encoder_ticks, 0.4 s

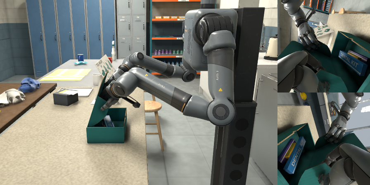R joints -6 23 -16 127 52 -58 -78, 504 -96 948, 64 17 -74, -3 98 20, 0, tips 17 40 121, 24 56 123, 6 56 123, -14 65 121. L joints -7 27 -16 127 53 -56 -76, 501 112 944, 64 -15 -75, 1 98 -18, 1, tips 17 -40 121, 24 -57 123, 6 -58 123, -14 -67 120. Torso joints 732. Base. Camera 321 1155 1325, 2 -96 -29, -100 -2 0
1984,2310,1862,3490,2641,1384,1161,0,17,40,121,24,56,123,6,56,123,-14,65,121,1974,2356,1864,3497,2652,1410,1183,1,17,-40,121,24,-57,123,6,-58,123,-14,-67,120,732,0,0,2048

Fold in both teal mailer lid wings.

1862,2323,1830,3496,2686,1589,918,0,21,52,117,23,50,121,6,56,123,-14,66,121,1850,2363,1825,3506,2666,1618,955,0,21,-51,117,24,-52,122,6,-58,123,-15,-68,120,732,0,0,2048
